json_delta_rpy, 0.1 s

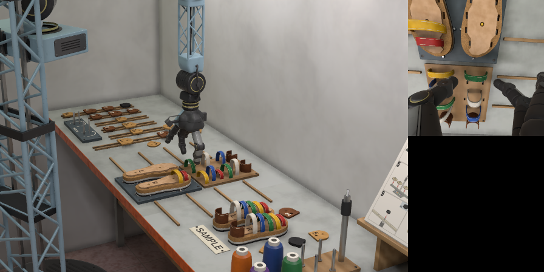R 411 -374 74, -1 1 -100, 41 91 0, 79, tips 0 -52 176, 30 125 157, 0 50 178, -30 124 157. Base. Camera -1354 -1749 1020, 75 56 -36, 60 -80 1

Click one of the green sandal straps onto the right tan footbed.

{"arm": {"position": {"x": -0.7, "y": 0.2, "z": -9.0}}}
